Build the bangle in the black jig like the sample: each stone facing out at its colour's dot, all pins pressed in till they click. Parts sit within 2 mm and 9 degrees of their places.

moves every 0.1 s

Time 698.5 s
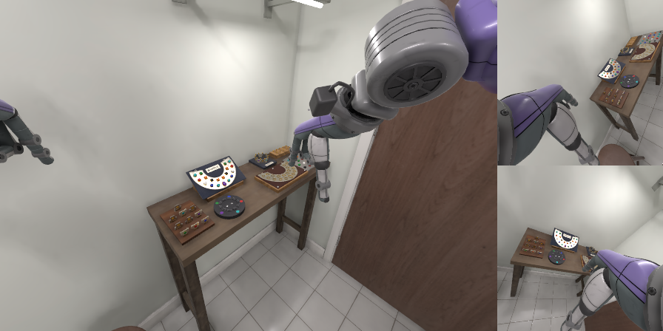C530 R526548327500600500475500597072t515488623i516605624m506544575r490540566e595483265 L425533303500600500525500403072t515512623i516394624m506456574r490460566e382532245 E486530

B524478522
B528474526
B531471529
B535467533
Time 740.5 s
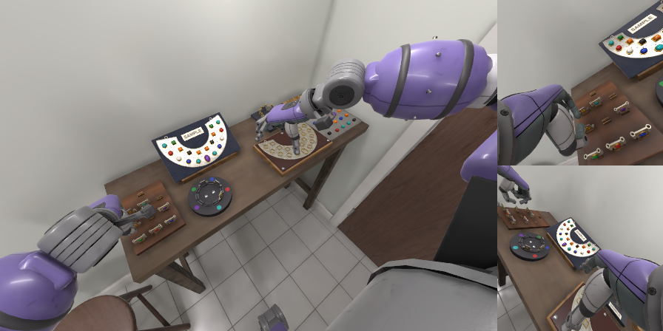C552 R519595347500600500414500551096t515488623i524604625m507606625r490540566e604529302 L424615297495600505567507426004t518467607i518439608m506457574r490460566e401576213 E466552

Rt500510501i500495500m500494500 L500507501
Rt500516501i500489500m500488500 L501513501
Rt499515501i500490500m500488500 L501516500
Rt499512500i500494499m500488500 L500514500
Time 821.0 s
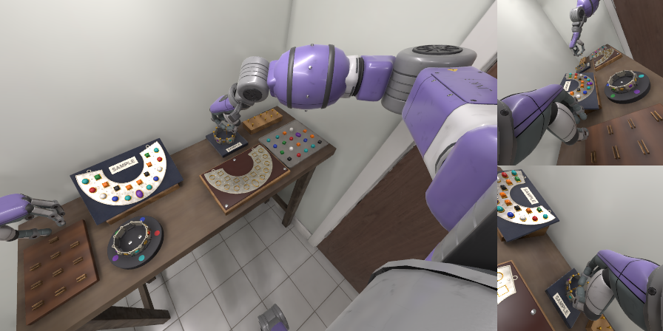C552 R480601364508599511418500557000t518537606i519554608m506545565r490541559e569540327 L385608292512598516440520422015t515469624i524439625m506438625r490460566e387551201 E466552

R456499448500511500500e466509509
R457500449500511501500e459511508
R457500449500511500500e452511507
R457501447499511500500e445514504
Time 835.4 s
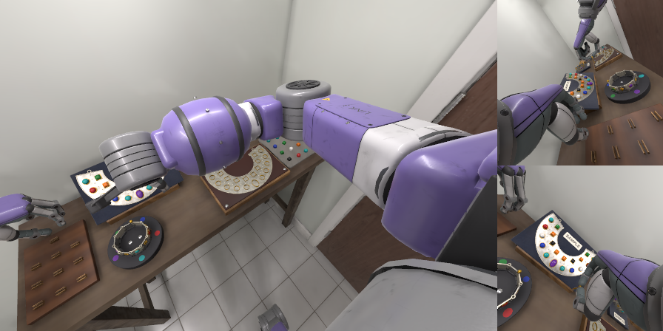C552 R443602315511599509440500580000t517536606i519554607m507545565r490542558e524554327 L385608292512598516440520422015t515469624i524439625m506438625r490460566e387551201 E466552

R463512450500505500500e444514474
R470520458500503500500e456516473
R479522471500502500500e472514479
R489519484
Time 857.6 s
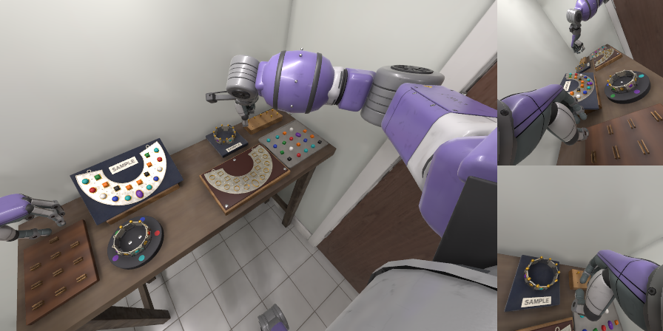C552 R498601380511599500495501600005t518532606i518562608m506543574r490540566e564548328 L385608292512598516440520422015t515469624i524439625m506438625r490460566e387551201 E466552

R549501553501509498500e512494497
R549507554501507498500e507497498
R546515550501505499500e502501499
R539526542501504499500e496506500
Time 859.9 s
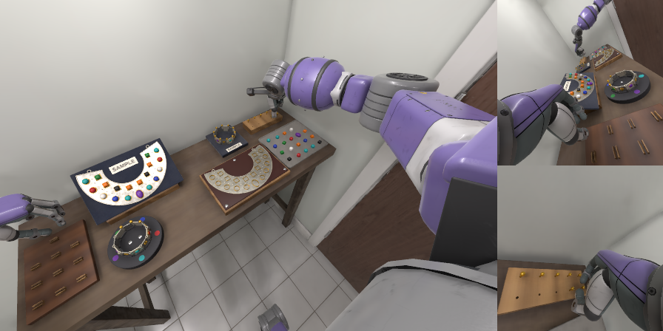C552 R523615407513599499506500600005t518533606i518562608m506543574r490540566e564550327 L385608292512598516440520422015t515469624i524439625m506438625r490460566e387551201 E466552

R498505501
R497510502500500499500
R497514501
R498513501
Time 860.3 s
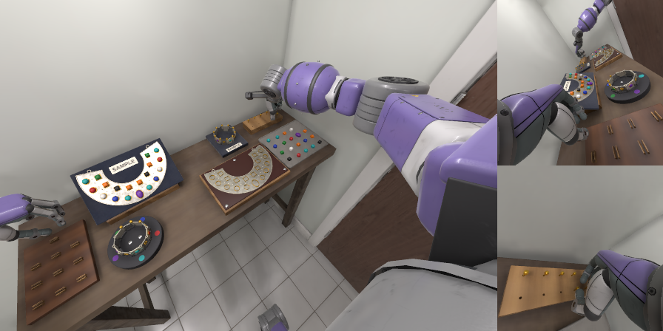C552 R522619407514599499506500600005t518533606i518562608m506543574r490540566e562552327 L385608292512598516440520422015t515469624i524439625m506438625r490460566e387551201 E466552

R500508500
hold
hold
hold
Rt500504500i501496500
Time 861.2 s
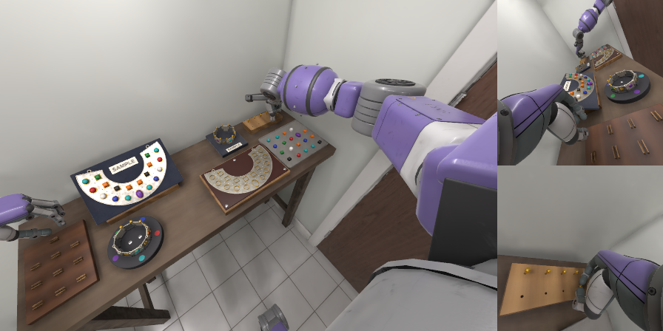C552 R522620407514599499506500600000t518536607i519557608m506543574r490540566e561553327 L385608292512598516440520422015t515469624i524439625m506438625r490460566e387551201 E466552

Ri500496500
Ri500496500
Rt500500499i500500499
Rt500504499i500498499m500501498r500500498
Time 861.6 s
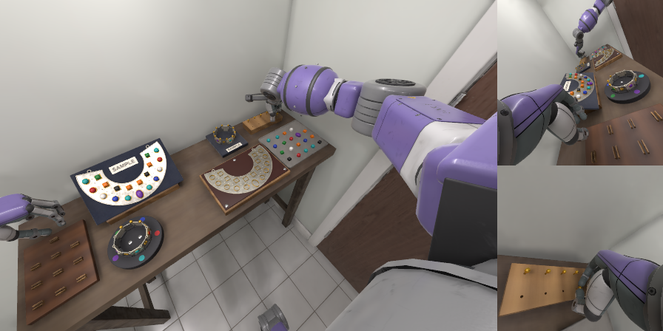C552 R522620407514599499506500600000t518533606i519554608m507543574r490540566e561553327 L385608292512598516440520422015t515469624i524439625m506438625r490460566e387551201 E466552

Rt500505498i500498498m500500497r500500497
R499498500m500500497
R499494500i501497499m500500497r500500497
R500488500m500500497r500500497
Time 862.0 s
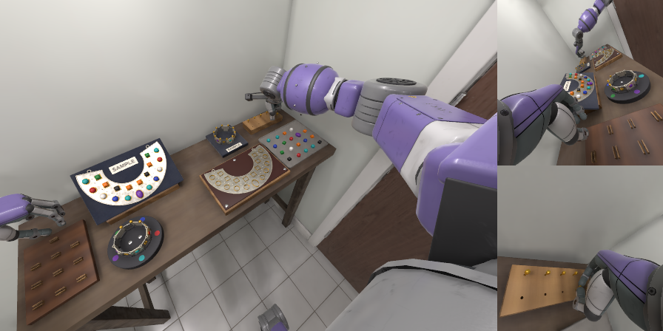C552 R522619407514599499506500600000t517536605i519554607m507544570r490540562e561553327 L385608292512598516440520422015t515469624i524439625m506438625r490460566e387551201 E466552

R501484500m500500497
R499480499i500497499m500500497r500500497
R497477497t501503499m500500497r500501498
R490474488
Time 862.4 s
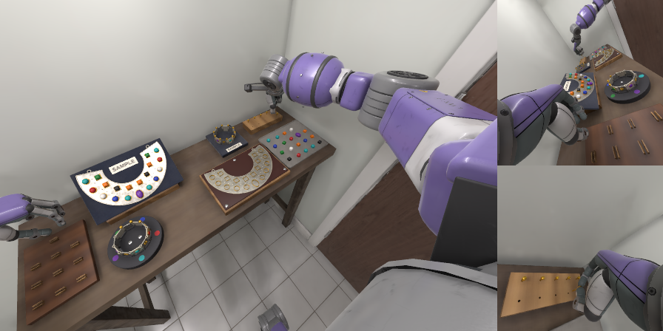C552 R521610406514599500506500600000t517536606i519553608m507544567r490541559e564550327 L385608292512598516440520422015t515469624i524439625m506438625r490460566e387551201 E466552

R479470473e510488500
R467473459500498500500i501497498m500501499r500501499e508490500
R460482448499496500500e503495500
R457493443499495500500e497502501
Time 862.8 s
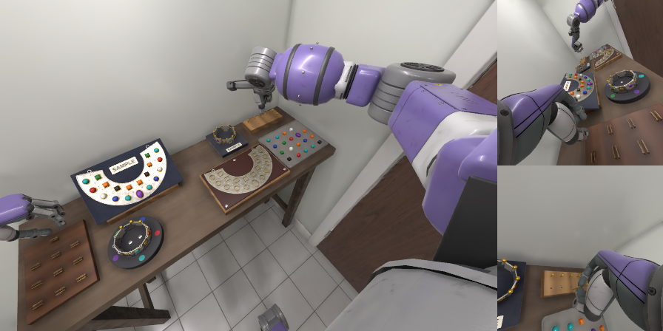C552 R508601389514599500503499600000t518536606i519553607m507544565r490542558e567547327 L385608292512598516440520422015t515469624i524439625m506438625r490460566e387552201 E466552

R454498441499494500500e490506502
R455500442499494500500e484508503
R453500440499493500500e478509504
R455501441499492500500e473510504
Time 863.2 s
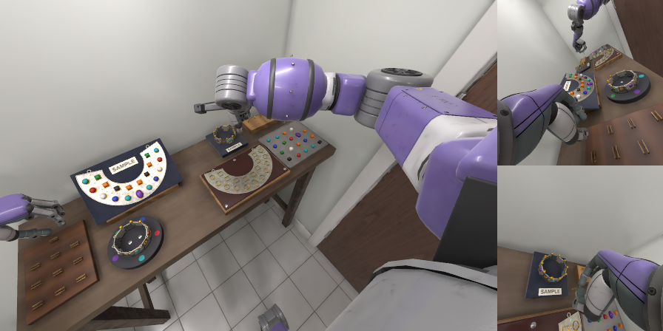C552 R490601365514599502493499600000t518536606i520553607m507544565r490542558e561549328 L385608292512598516440520422015t515469624i524439625m506438625r490460566e387551201 E466552

R455501442499492500500e468511503
R455500442499492500500e462512502
R455501442499492500500e457514500
R456501443500492499500e454513498
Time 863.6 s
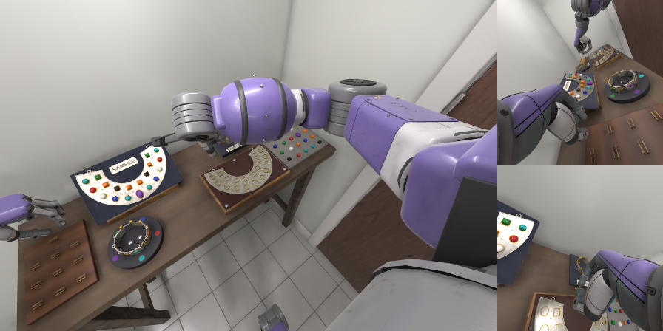C552 R472601342514599503482500598000t518536606i520553607m507544565r490542558e547554329 L385608292512598516440520422015t515469624i524439625m506438625r490460566e387551201 E466552

R455500443500492500500e450512495
R455501442500492500500e446511491
R455501441499493500500e443505488
R455502442499494500500e440491488
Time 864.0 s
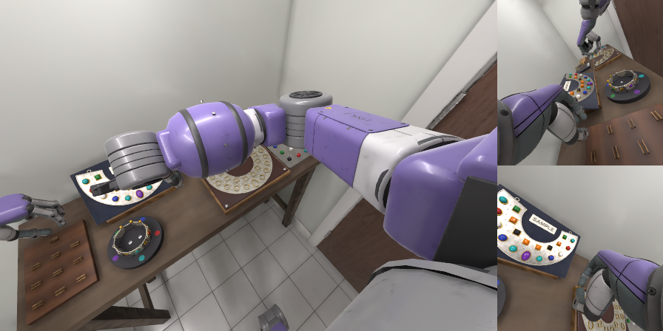C552 R454601318513599504472500596000t518536606i520553607m507544565r490542558e525558325 L385608292512598516440520422015t515469624i524439625m506438625r490460566e387551201 E466552

R455504442499495500500e437478486
R459511446e440477482
R467519457500498500500e453492477
R477522470e470506480
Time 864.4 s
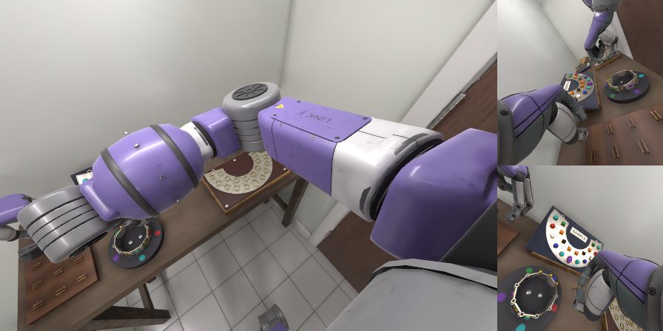C552 R438607298514599505468500595000t518536606i520553607m507544565r490542558e502552318 L385608292512598516440520422015t515469624i524439625m506438625r490460566e387551201 E466552

R488520484e486510487
R496512495
hold
R500502500
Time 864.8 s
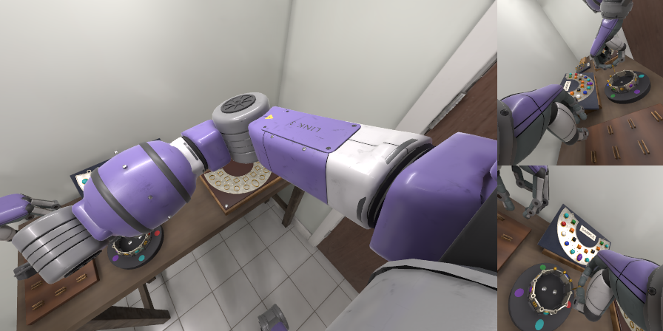C552 R436611295514599505468500595000t518536606i520553607m507544565r490542558e498554314 L385608292512598516440520422015t515469624i524439625m506438625r490460566e387551201 E466552

hold
hold
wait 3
R501500500500500499500
R501500500499500496500
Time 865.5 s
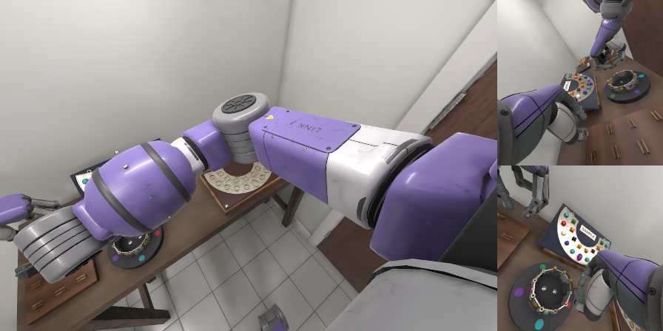C552 R436611296514599504468501595000t518536606i520553607m507544565r490542558e498554314 L385608292512598516440520422015t515469624i524439625m506438625r490460566e387551201 E466552

R501500500498500494500
R501500500498500493500
R501502499498500495500
R500504499499500497500
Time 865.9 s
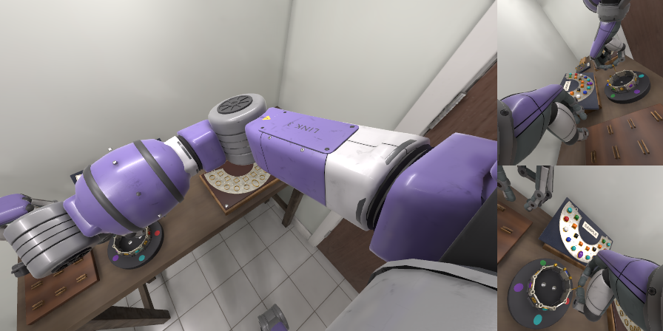C552 R437612295522597502468506595000t518536606i520553607m507544565r490542558e496554313 L385608292512598516440520422015t515469624i524439625m506438625r490460566e387551201 E466552

R500506500
R500506500
R500506500
R500506500
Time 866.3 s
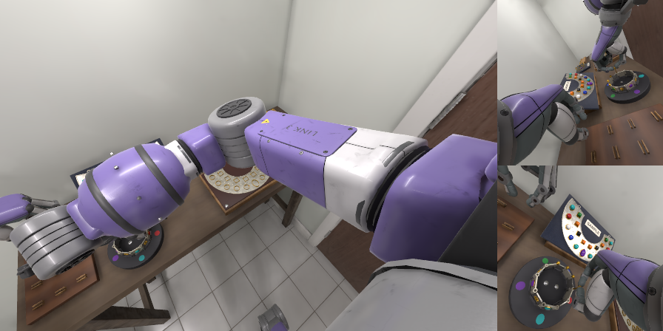C552 R437614295523597502468506595000t518536606i520553607m507544565r490542558e496555313 L385608292512598516440520422015t515469624i524439625m506438625r490460566e387551201 E466552

R500507500
R500506500
hold
hold
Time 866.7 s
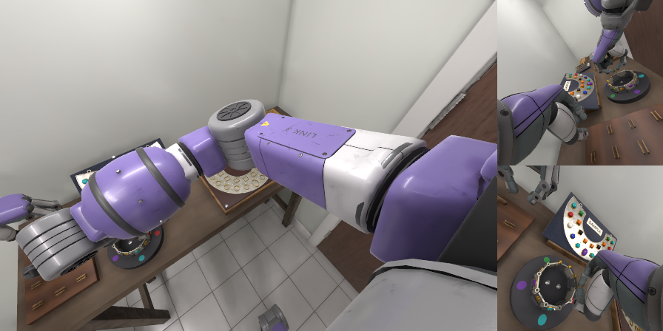C552 R437615295523597502468506595000t518536606i520553607m507544565r490542558e496556312 L385608292512598516440520422015t515469624i524439625m506438625r490460566e387551201 E466552

hold
Ri500498500
Rt500501500i500499500
Rt500499500i500501500
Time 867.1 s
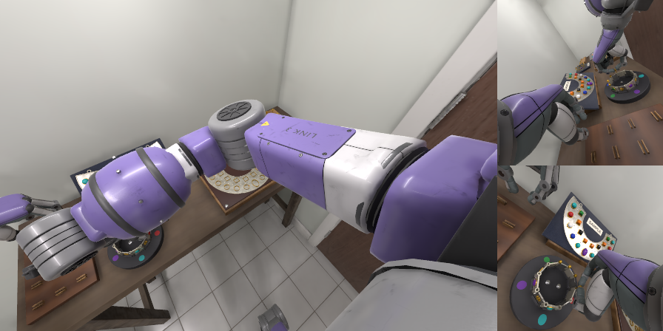C552 R437616295523597502468506595000t518535606i519553607m507544565r490542558e496556312 L385608292512598516440520422015t515469624i524439625m506438625r490460566e387551201 E466552

Rt500498500
Rt500498500i500502500
Rt500498500i500502500
R500500500500500501500
R500498500498500506500i500503500m500500501r500500501
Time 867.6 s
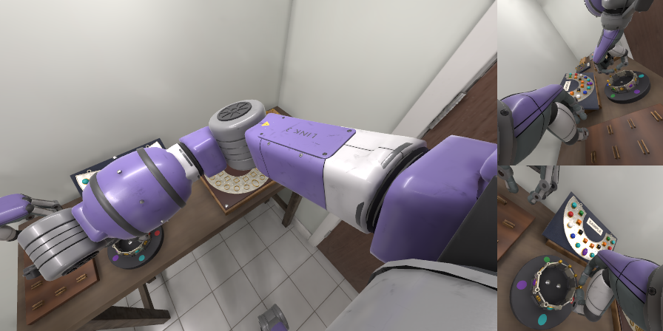C552 R437616295522598502468506595002t518532606i519556607m507544565r490542558e496556312 L385608292512598516440520422015t515469624i524439625m506438625r490460566e387551201 E466552

R500496500495501512500t500501500i499503500m500499505r500499504
R501494501494501515500t500502501i499503501m500500506r500499505
R501494500495501513500m500500506r500499505e520501512
R500497500497500508500m500500504r500499504e511499508
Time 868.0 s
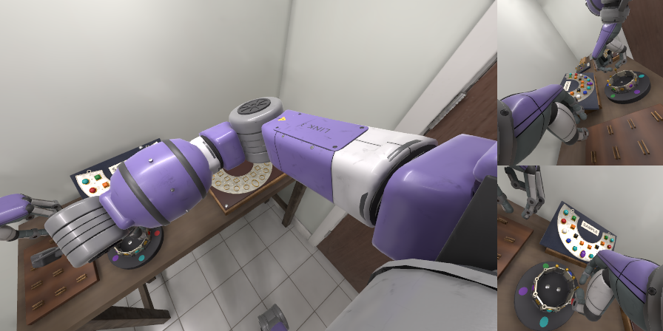C552 R436614295504600494468507594002t518534607i519559608m507544572r490541564e504558317 L385608292512598516440520422015t515469624i524439625m506438625r490460566e387551201 E466552

hold
hold
R500499500m499500501r500500501
Rt500503500i500496500
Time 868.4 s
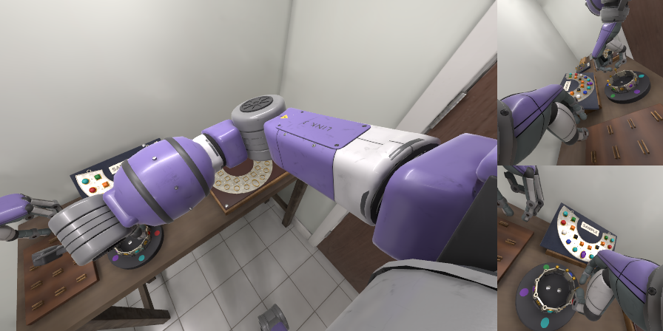C552 R437613295502600494467507594002t518534607i519559608m506544574r490540566e505557318 L385608292512598516440520422015t515469624i524439625m506438625r490460566e387551200 E466552

Rt500505500i500495500
Ri500495500
Ri501495500
hold
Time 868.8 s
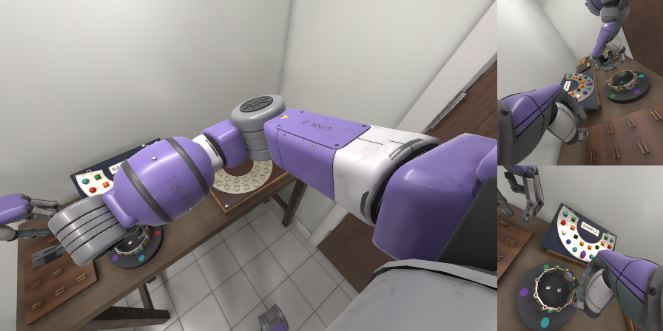C552 R436613295502600494467507594000t518539607i519554609m506543574r490540566e505557318 L385608292512598516440520422015t515469624i524439625m506438625r490460566e387551200 E466552

Rt500503500
Rt500504500i500500499
Rt500502500i500498499
Rt501503497i501494496m500500499r500500499
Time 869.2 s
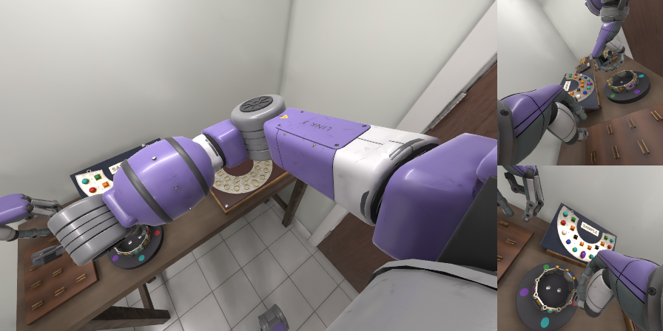C552 R436613295502600494467507594000t517541607i519553609m506544574r490540566e505557318 L385608292512598516440520422015t515469624i524439625m506438625r490460566e387551201 E466552

R500502500i501494497m500500498r500500498
R499503500i501494497
R499506500t500504498m500500498r500500498
R500509500t500505498
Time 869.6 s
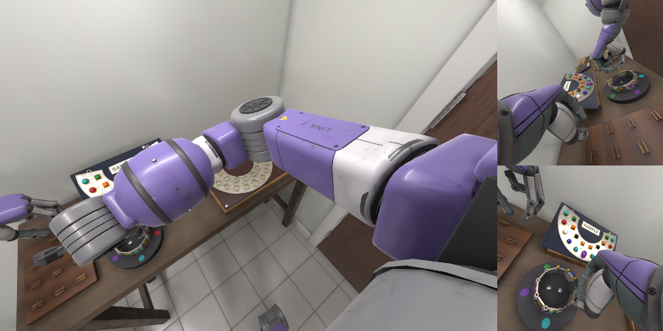C552 R436614295502600494467506594000t518540606i520551607m506544572r490540564e505557318 L385608292512598516440520422015t515469624i524439625m506438625r490460566e387551201 E466552

R501510500i501494497m500500498r500501498
R502510499499500500500t501506497
R501509499t501507497i501493497
Ri500493496
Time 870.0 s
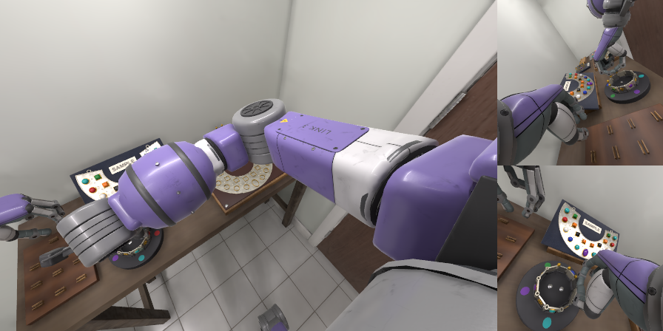C552 R436616295502600493468507594000t518541605i523549606m506544570r490541562e505559317 L385608292512598516440520422015t515469624i524439625m506438625r490460566e387551201 E466552

Rt500508496m500500499r500500499
R501504499t501508496
Rt502508496i500492496
Rt502508496
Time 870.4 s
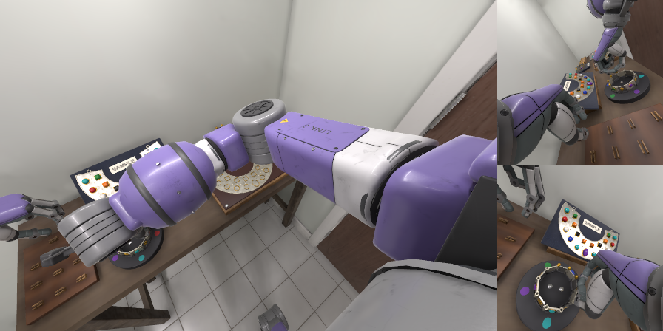C552 R436616295502600493467507594000t517541605i520550607m506544569r490541561e506559317 L385608292512598516440520422015t515469624i524439625m506438625r490460566e387551201 E466552

R500501500t502504498i500497497m500500501r500500501
R500500500500500500500t501497500i499505500m500500502r500499503
Rt501493502i498510501m500500505r500499505
R500497500t501492502i499509501m500499503
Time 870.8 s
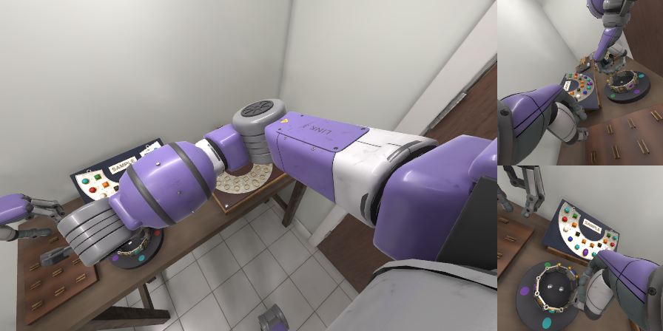C552 R436616295502600493468507594000t517537605i519557607m506543572r490540565e506559317 L385608292512598516440520422015t515469624i524439625m506438625r490460566e387551200 E466552

R501488501t500494502m500500502
R505478506m500500501
R514468518500501500500e516480516
R525465532e529476522
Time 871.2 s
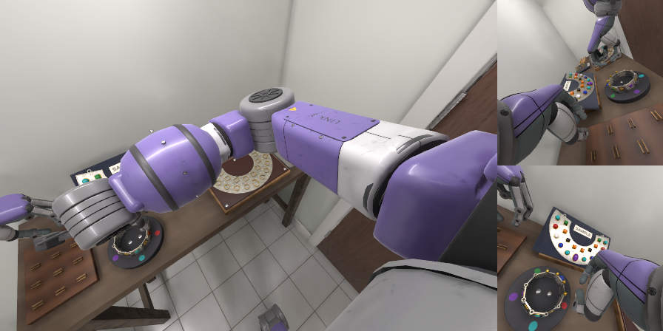C552 R440607300501600494468507595004t517533607i518561608m506543574r490540566e508555321 L385608292512598516440520422015t515469624i524439625m506438625r490460566e387551201 E466552

R535473544501502499500e543478525
R542485551501504498500e553484523
R545493556501505498500e558487518
R545497556501505498500e557489512
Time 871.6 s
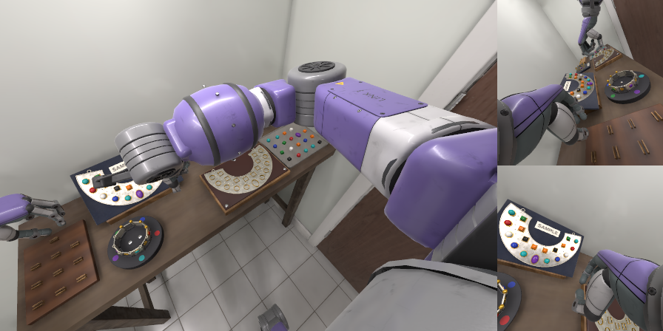C552 R457601321503600495473506596004t517533607i518561608m506543574r490540566e528548330 L385608292512598516440520422015t515469624i524439625m506438625r490460566e387551201 E466552

R545499556502506498500e554490507
R545500556502507498500e551489503
R545500556502507497500e548489500
R545501556502507497500e543490497
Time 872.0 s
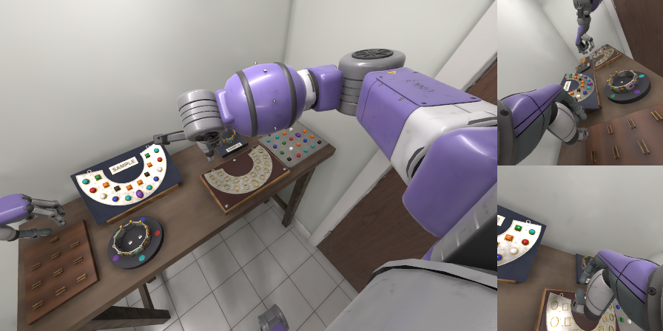C552 R475601343506600496482505598004t517533607i518561608m506543574r490540566e549543332 L385608292512598516440520422015t515469624i524439625m506438625r490460566e387551201 E466552

R545501556502508497500e539490496
R545500556502508498500
R545500555502507497500
R545500556502507497500
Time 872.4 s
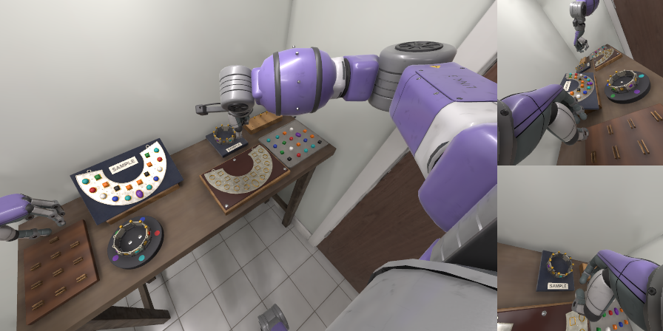C552 R494601367509600498493503600004t517533607i518561608m506543574r490540566e564540329 L385608292512598516440520422015t515469624i524439625m506438625r490460566e387551201 E466552

R545501556502507497500
R544500555501507498500e514494496
R545500556501506498500e510493497
R544502556502505498500
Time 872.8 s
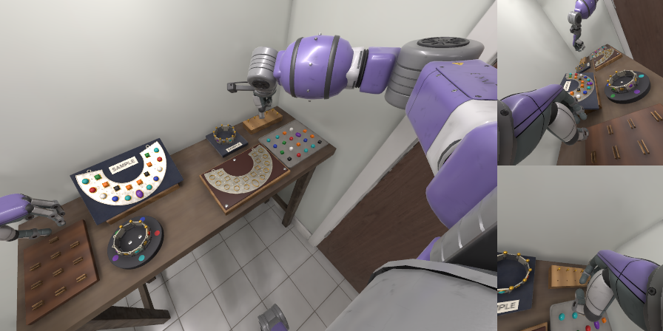C552 R512601389512599498502502600004t517533607i518561608m506543574r490540566e570538328 L385608292512598516440520422015t515469624i524439625m506438625r490460566e387551201 E466552

R545508556502504498500
R541516552501503499500
R533526542501502499500
R522532528
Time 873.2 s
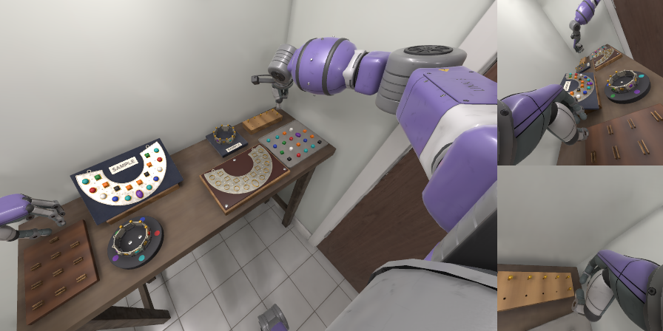C552 R528608409514599498506501600004t517533607i518561608m506543574r490540566e567541328 L385608292512598516440520422015t515469624i524439625m506438625r490460566e387551201 E466552

R511528514
R504519506
R499509501
hold
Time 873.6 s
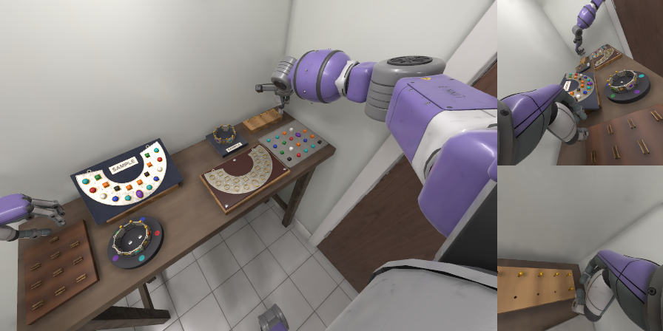C552 R530615411514599499506500600004t517533607i518561608m506543574r490540566e564545328 L385608292512598516440520422015t515469624i524439625m506438625r490460566e387551201 E466552

hold
hold
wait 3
R497505500
R495510501500501500500e491502502
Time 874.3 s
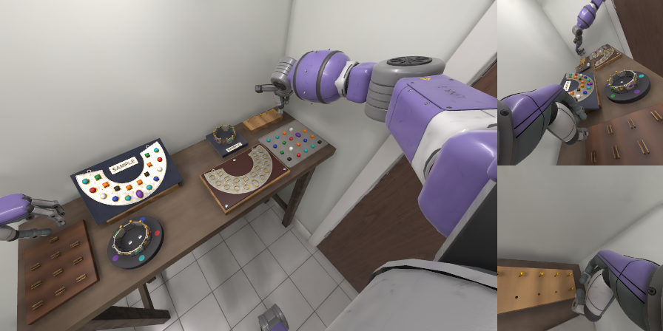C552 R529616411514599499506500600004t517533607i518561608m506543574r490540566e563545328 L385608292512598516440520422015t515469624i524439625m506438625r490460566e387551201 E466552

R495513501
R498512501
R500509499
hold
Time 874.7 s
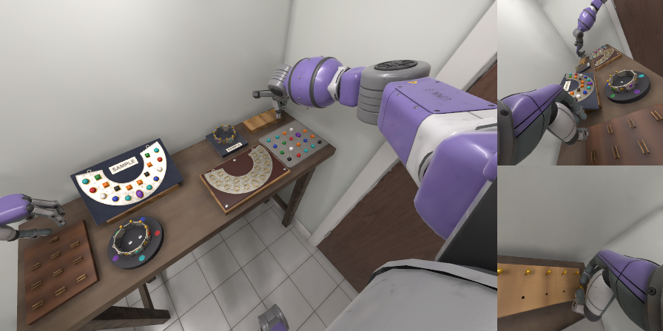C552 R528620411514599499507500600004t517533607i518561608m506543574r490540566e560547329 L385608292512598516440520422015t515469624i524439625m506438625r490460566e387551201 E466552

hold
hold
Rt500505500i500495500
R501500501
Ri500495500
